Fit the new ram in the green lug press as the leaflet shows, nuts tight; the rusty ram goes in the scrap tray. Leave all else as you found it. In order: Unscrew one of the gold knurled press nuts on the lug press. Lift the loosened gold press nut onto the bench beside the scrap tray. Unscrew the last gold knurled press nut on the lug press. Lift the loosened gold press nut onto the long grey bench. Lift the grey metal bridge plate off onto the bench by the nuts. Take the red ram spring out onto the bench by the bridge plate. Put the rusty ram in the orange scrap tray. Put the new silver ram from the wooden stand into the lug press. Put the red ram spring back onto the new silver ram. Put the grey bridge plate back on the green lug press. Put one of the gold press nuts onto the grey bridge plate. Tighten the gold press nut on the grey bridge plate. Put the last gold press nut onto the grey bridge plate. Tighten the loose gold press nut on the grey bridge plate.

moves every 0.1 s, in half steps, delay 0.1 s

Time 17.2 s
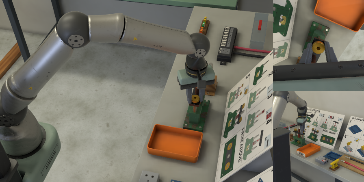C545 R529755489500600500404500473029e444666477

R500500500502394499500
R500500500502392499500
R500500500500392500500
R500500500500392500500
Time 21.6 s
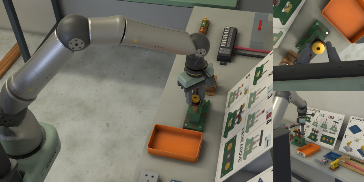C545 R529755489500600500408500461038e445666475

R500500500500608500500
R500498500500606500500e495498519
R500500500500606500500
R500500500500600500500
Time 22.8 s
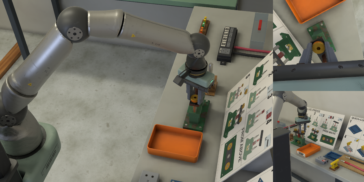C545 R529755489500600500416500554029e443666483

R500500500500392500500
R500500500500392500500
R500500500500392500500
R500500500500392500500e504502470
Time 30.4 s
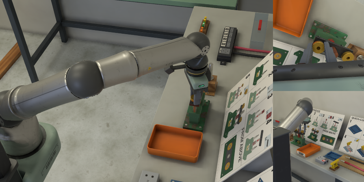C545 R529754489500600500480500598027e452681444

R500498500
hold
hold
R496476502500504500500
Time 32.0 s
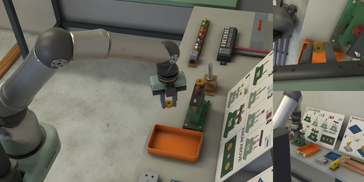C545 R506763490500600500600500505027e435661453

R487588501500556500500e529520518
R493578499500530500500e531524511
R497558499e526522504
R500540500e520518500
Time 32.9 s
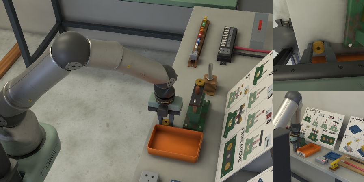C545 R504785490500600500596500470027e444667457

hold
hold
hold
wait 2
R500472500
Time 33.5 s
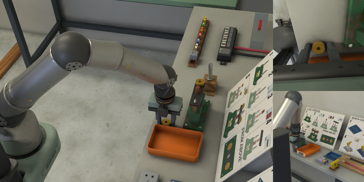C545 R504785490500600500596500470040e444668457

R503440501500504500500
R508420503500528500500
R513414510500554500500
R518424516500574500500
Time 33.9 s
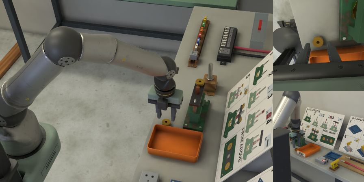C545 R505774490500600500592500462040e438663458

R522438516500586500500e489486529
R525448518501590502500
R525450518500592500500
R526452519500592500500
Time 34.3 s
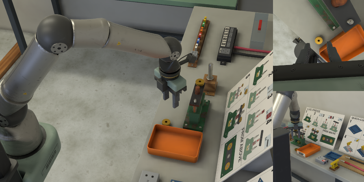C545 R509759494500600500552500415040e435658464

R527456517500592500500
R529460518500592500500
R533466521500592500500e513510525
R536476522500592500500e521516524
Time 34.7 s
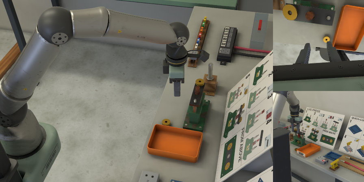C545 R515749498500600500483500401040e435658472

R540484522500592500500
R543492525500590500500
R546500526500590500500
R548506525500588500500
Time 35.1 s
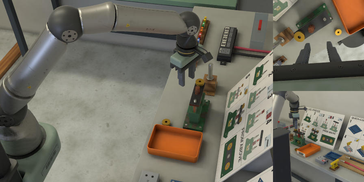C545 R524745503500600500423500436040e440663479

R543508525499580498500
R534506518499560498500
R523502512499540498500
R511502506500520500500
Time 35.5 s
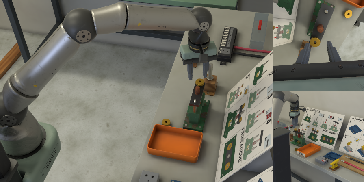C545 R533746509500600500400500490040e447670487

R503502503502506499500
hold
hold
R500522500e506504493
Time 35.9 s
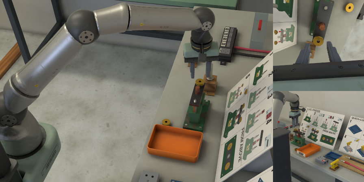C545 R535746509500600500400500500040e448672488

R499540498
R501544497
R500536500
R500522500
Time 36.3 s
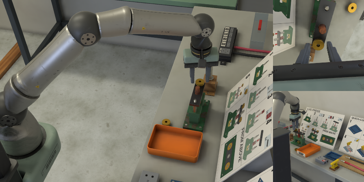C545 R535753509500600500400500500040e450673487

hold
hold
R500500500498500501460
hold
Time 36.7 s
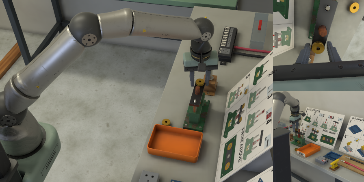C545 R535756509500600500400500500040e450674487

R500500500500500500500
hold
hold
hold
R500500500500454500500
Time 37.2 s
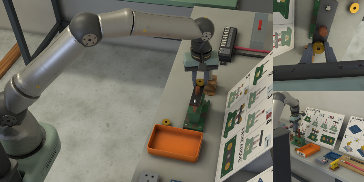C545 R535756509500600500400500500027e450674487

R500500500500408500500
R498500501500392500500
R498500501501392502500e507504471
R498500501501392502500
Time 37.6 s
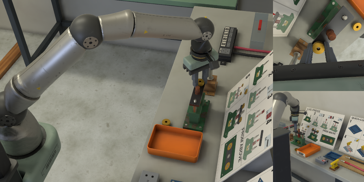C545 R535756509501600500416500446027e451674484

R497500499501392502500
R497500499500392500500
R497500499500392500500
R497500499499392503500e510512472
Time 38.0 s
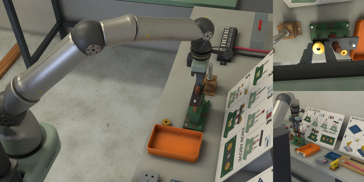C545 R535756509501600500483500401027e452675479

R497500499499392503500
R497500499500392500500
R497500499500394500500
R497500499498394501500
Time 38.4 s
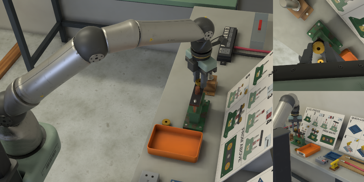C545 R535756509501600500562500421027e454677473

R498500496498392501500e509514475
R498500496498392501500
R498500496498392501500
R499500498500392500500
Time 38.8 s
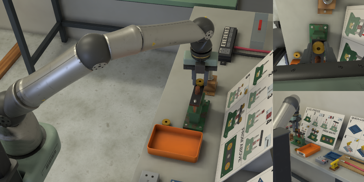C545 R535756509500600500600500493027e456680469

R499500498500392500500
R499500498500394500500e509518476
R499500498498392501500
R501500497498392501500
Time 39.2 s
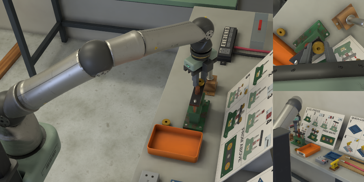C545 R535756509500600500573500569027e458683464

R501500497500392500500
R501500497500392500500e511520480
R501500497500408500511
R500500500500486500500
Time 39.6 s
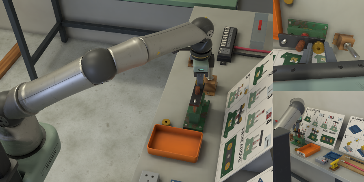C545 R535755509500600500497500600027e459686460

R500500500500568500500
R499500503500602500500
R500500500500608500500e493486514
R500500500500608500500
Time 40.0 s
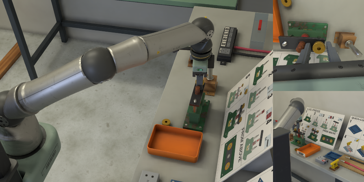C545 R535755509501600500526500597038e458685462

R500500500500608500500
R500498500500608500500
R500500500500608500500
R500500500500608500500e495490518
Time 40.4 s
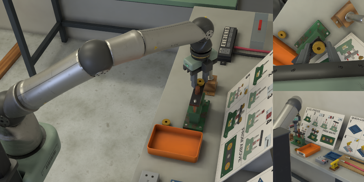C545 R535755509500600500589500546038e457681466

R500500500500606500500
R500500500500608500500
R500500500500608500500
R500500500500606500500
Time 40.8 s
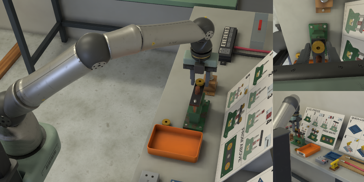C545 R535755509500600500593500464038e455679470

R500498500500606500500e495490518
R500500500500608500500
R500502500500608500500
R500500500500608500500
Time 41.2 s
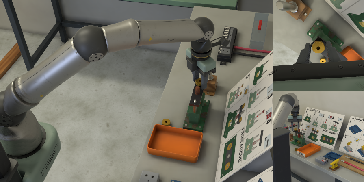C545 R535755509500600500537500407038e454676475

R500498500500608500500e493494518
R500500500500608500500
R500500500500606500500
R498500501500606500500
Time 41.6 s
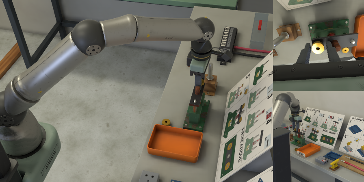C545 R535756509500600500455500411038e452675480

R500500500499608498500
R500500500499608498500e495498519
R500500500500608500500
R501500497500608500500
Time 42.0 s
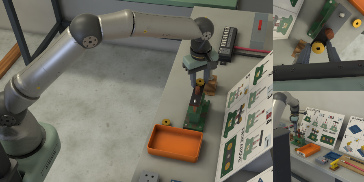C545 R535755509500600500404500473038e450674485

R501500502500606500500
R500500500500608500500
R500500500500600500500
R498500501500560500500
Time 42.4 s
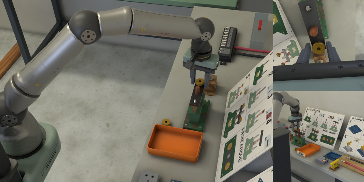C545 R535756509500600500415500553038e449674491

R500500500500520500500
hold
hold
R500500500500452500462e504498483
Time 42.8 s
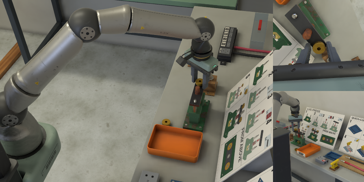C545 R535755509500600500433500574038e449674493

R500500500500406500500
R500500500500394500500
R500500500500392500500
R500500500500392500500e505500472
